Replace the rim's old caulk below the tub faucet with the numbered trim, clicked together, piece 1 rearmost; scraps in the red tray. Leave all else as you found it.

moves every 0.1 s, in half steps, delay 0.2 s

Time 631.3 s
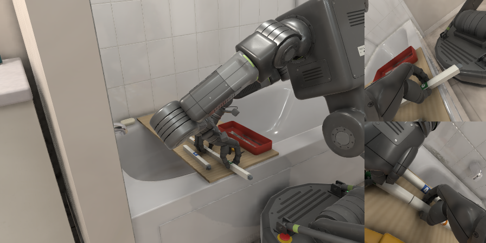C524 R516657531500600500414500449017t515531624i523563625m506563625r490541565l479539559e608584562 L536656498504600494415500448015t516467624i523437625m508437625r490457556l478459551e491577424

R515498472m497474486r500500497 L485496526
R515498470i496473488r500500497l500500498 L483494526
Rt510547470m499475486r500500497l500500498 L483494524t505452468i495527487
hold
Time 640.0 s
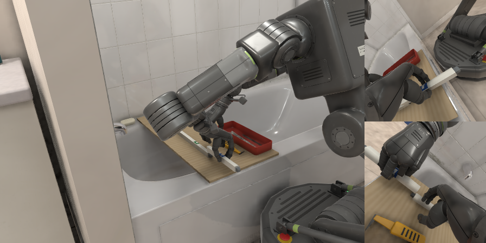C524 R522646532501600500412500453035t515522624i524572625m506571625r490541566l478539559e616580571 L531647495502600496411500454016t515470624i524439626m506438625r490458557l478459552e489569421

R480502498 L508542496
L504530498
hold
hold
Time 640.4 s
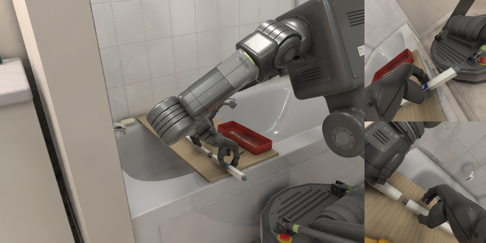C524 R514648531500600500412500453035t515522624i524572625m506571625r490541566l478539559e607580564 L534655492504600494412500453016t515470624i524439626m506438625r490458556l478458551e490573420

L500498500
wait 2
R502504500 L500498504
R502514500t500502500i500498500m500498500 L498498508
R502530500 L494498516
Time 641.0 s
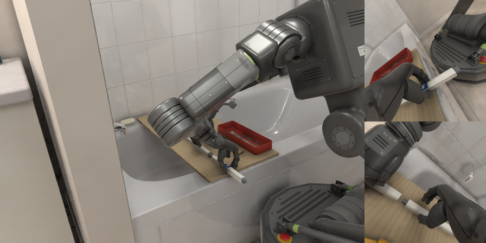C524 R514648531500600500412500453035t515522624i524572625m506571625r490541566l478539559e607580564 L534656492504600494411500453016t515470624i524439626m506438625r490458556l478458551e491574421

R502542500t501508499i500495499m500496499r500500498l501500498 L492496520
R502540500t500500501i500499500m500499500r500499500l501500500 L489496524
R500528500t500506499i500496499m500496499r500500499l501500499 L488498522
Rt500498501i500502501m500501501r500500501l500500501 L492498518
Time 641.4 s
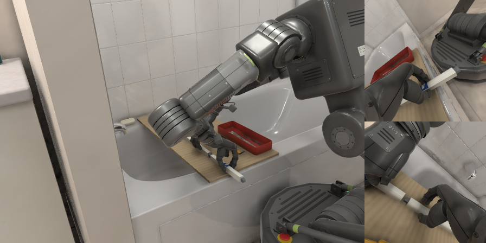C524 R514653531500600500412500453029t515525624i524569625m506569625r490541566l478539559e607583562 L533656495504600494411500453016t515470624i524439626m506438625r490458556l478458551e491575422

R502502500t500498500 L494498514
hold
Rm500501500
hold
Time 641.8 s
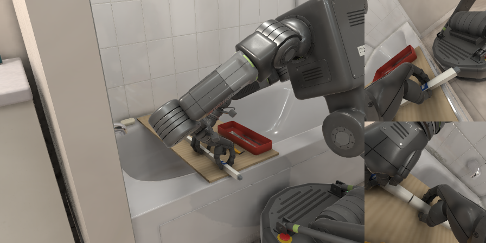C524 R514657531500600500412500453026t515527624i524568625m506568625r490540566l479539559e606584560 L531656498504600494411500454016t515470624i524439626m506438625r490458556l478458551e491576425

Lm499507498r500499500
hold
Rt500504501i500493500m500494500 Lt504468486i497518493m499513494r500500501l501501501
Lt507453473i495526488m499522489
Rt500505500i500493500m500494500 Lt508449468i495529486m499524487
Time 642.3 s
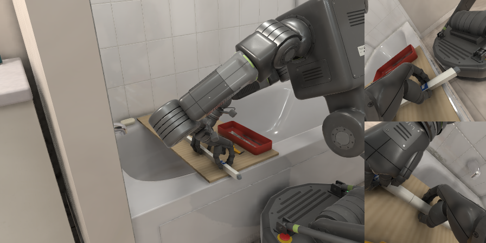C524 R514657531500600500412500453030t515524624i524570626m506569626r490540566l479539559e607584560 L531656499504600494411500453016t515470624i524439626m506438625r490457556l478458551e491576425

Rt500506499i500498499m500494499 Lr500499499
Rt500504499m500494499 Lm498525486l500499499
Rt501511497i499492498m500495498 Li494530485
R502498498t503531487i497482494m499486493r500500497l500500498 L500498502
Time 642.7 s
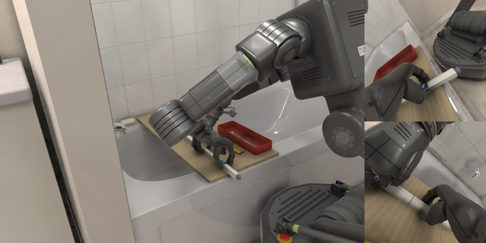C524 R514657531500600500412500453020t515528625i524563626m506563626r490540566l479539559e607584560 L531656499504600494412500453015t515469624i525439626m507438625r490458557l478459552e491576425

R504498494t507547473i496473488m498477486 L498498506
R508496488t508550468i495472486m498475484r500500497l501500497 L496496512
R510496480t508549469i496471486m498474485r500500497 L492496518
R513496474l501501498 L487496524
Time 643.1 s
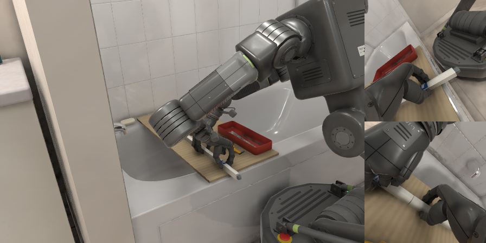C524 R514657531500600500411500453016t515531624i523562625m507562625r490540564l479540558e607584560 L531656499504600493411500454015t515468624i524439626m505438625r490457556l478458551e491577425

R515498468r500500497l500500498 L483496526
R515498468r500500497l500500498 L483494528
R513498468 L481494526
Rt510549469r500501497l500501498
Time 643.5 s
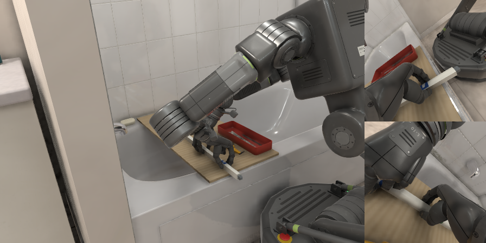C524 R515657531499600501411500455015t513532624i524562626m505562625r490540561l479540555e608585561 L531657500505600492411501455014t517468624i524438626m506438625r490457556l478458551e491578427

hold
R509498474 L486494518
R504498484r499501499l500501498 L490494508
R500498492 L494494502
